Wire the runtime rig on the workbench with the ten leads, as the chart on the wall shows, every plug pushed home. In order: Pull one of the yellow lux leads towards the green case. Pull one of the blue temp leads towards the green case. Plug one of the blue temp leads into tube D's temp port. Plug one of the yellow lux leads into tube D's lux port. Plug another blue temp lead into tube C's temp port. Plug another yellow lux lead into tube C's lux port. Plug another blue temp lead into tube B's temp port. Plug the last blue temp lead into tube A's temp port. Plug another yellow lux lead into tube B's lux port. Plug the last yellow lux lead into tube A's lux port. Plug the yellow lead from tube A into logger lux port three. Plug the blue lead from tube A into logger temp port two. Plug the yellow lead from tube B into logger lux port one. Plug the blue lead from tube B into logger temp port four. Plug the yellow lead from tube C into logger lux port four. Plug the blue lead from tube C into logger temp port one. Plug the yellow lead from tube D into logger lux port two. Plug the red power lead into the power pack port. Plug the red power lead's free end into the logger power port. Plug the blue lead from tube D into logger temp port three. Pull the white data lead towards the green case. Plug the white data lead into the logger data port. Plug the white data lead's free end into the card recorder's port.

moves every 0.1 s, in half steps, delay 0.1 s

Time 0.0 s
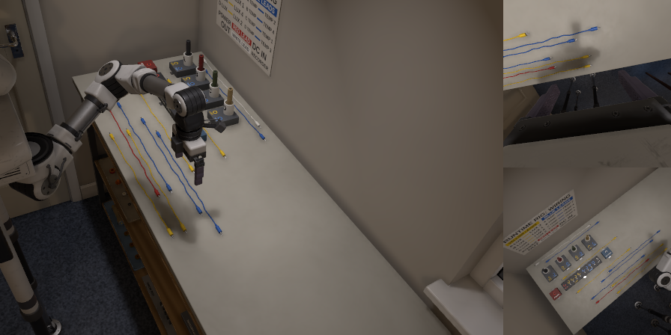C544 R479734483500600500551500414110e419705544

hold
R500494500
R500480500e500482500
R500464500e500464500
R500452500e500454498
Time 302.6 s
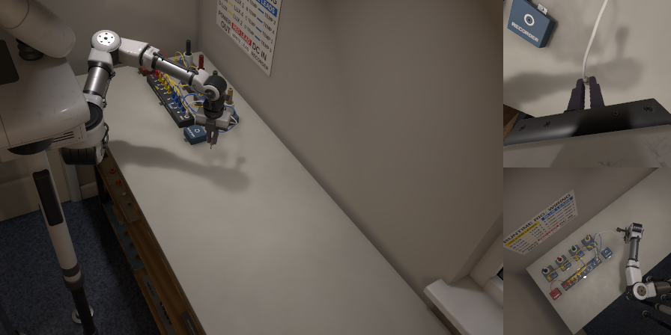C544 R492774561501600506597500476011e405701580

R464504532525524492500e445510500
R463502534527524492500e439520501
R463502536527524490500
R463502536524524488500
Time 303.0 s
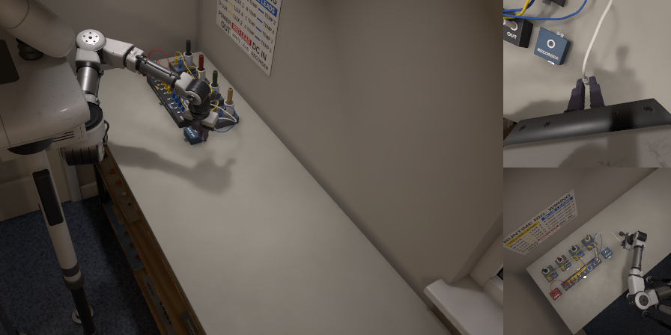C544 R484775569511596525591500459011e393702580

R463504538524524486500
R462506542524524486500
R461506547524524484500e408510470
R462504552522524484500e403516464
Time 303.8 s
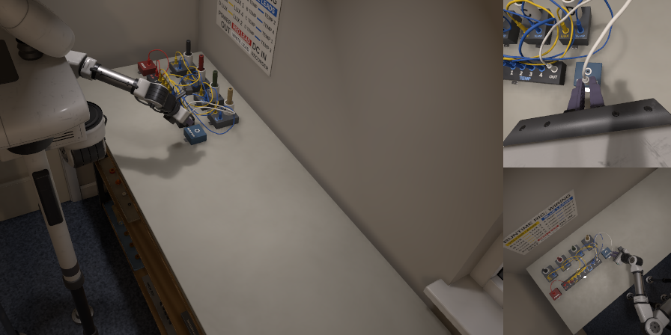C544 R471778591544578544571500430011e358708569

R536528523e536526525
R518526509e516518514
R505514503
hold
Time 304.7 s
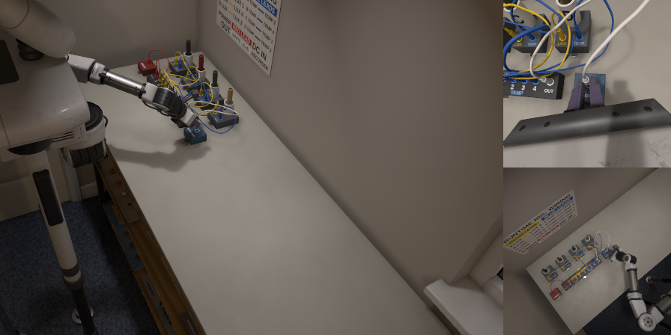C544 R477784596546577545570500429011e363715573

R500508500
R500508500
R500508500
R500508500
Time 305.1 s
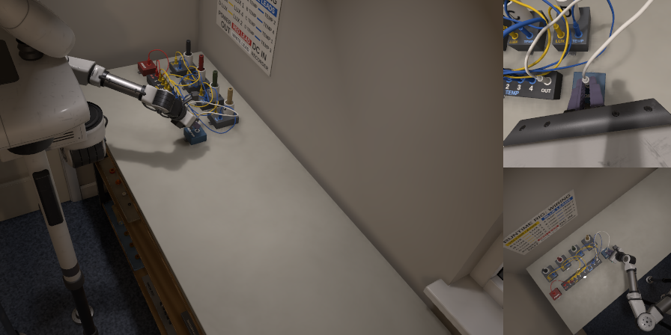C544 R477786596546577544570499429011e362717574

R500508500
R500508500
hold
hold
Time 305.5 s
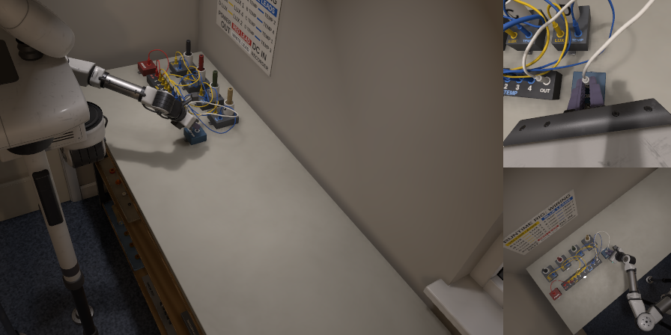C544 R477787596546577544570499429011e362718574

R500514500
R500522498
R500526498
R500530498
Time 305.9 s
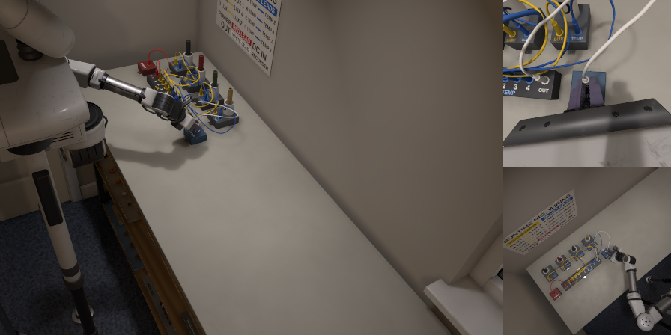C544 R477788596547576545570499429011e362720574

R500526498
hold
R500514498
R500508500
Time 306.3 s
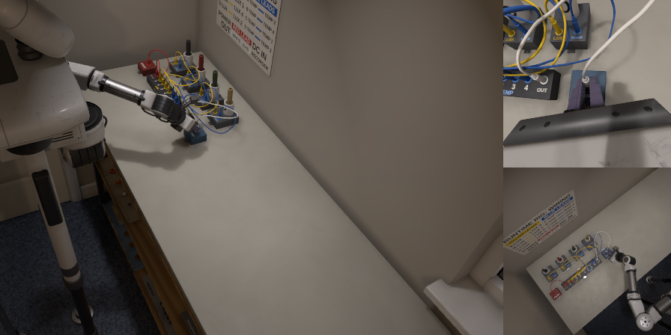C544 R477790596547575546570499429011e362722574

R500504500
R500500500496500503500
hold
hold
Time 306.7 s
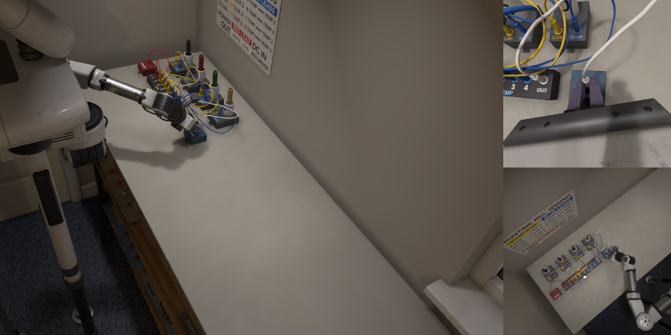C544 R477789596546577544570499429011e362721574

R500500500498500500511
Re506488501
hold
hold
hold
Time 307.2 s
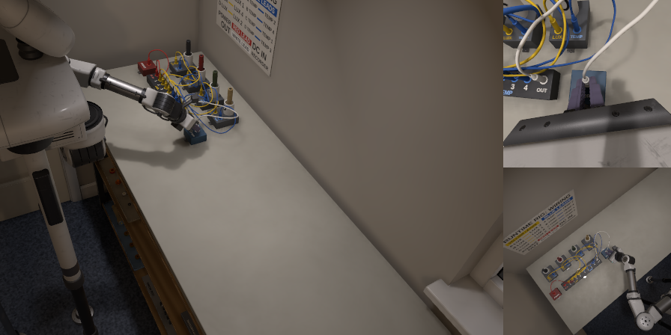C544 R477789596546577543570498429016e363719574

R500500500
hold
hold
Re496520499
Re487556496
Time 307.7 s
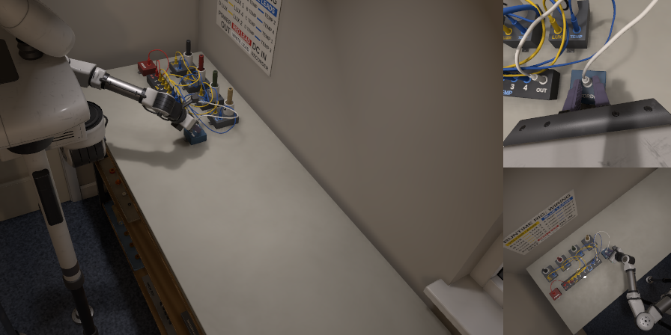C544 R477789596546577543570498429022e363719574

Re483578493
Re484580490
Re490584487
Re496588484
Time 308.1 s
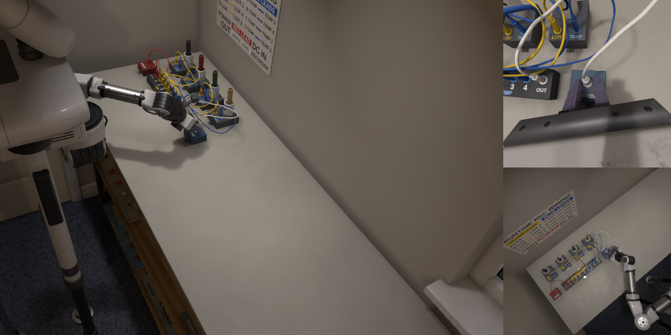C544 R477789596546577543570498429022e360733573

Re504584483
Re505582481
Re507584477
Re512582474
